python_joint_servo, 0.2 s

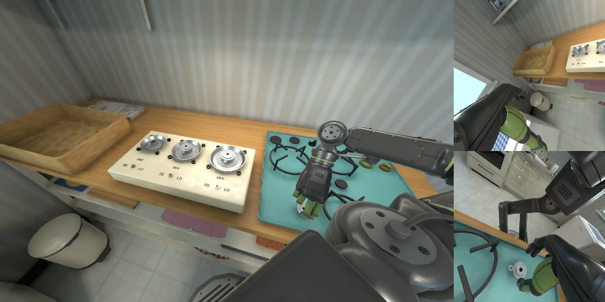R joints 80 112 -90 128 123 -92 -107, 154 -378 921, -1 0 -100, -51 86 1, 54, tips 15 13 124, 24 81 125, 6 81 125, -10 41 66, -21 39 59. L joints 27 122 18 102 122 -89 20, 301 388 1290, 0 0 -100, -100 0 0, 96, tips 15 12 123, 21 -106 124, 4 -106 125, -13 -107 122, -28 -104 102. Torso joints 387. Base. Head -32 43. Camera 89 -43 1362, 62 -38 -68, -52 -85 0
right.servo_j([1.395, 1.959, -1.564, 2.232, 2.155, -1.600, -1.865])
right.gripper.move(0.054)
right.move_thumb(0.015, 0.013, 0.124)
right.move_index(0.024, 0.081, 0.125)
right.move_middle(0.006, 0.081, 0.125)
right.move_ring(-0.010, 0.041, 0.066)
right.move_little(-0.021, 0.039, 0.059)
left.servo_j([0.471, 2.130, 0.320, 1.774, 2.132, -1.561, 0.341])
left.gripper.move(0.096)
left.move_thumb(0.015, 0.012, 0.123)
left.move_index(0.021, -0.106, 0.124)
left.move_middle(0.004, -0.106, 0.125)
left.move_ring(-0.013, -0.107, 0.122)
left.move_little(-0.028, -0.104, 0.102)
torso.move(0.387)
base.move(0.000, 0.000, 0.000)
head.move(-0.550, 0.750)

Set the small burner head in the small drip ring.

right.servo_j([1.371, 1.939, -1.611, 2.210, 2.117, -1.546, -1.899])
right.gripper.move(0.048)
right.move_thumb(0.015, 0.014, 0.124)
right.move_index(0.024, 0.080, 0.125)
right.move_middle(0.006, 0.080, 0.125)
right.move_ring(-0.010, 0.041, 0.065)
right.move_little(-0.021, 0.040, 0.059)
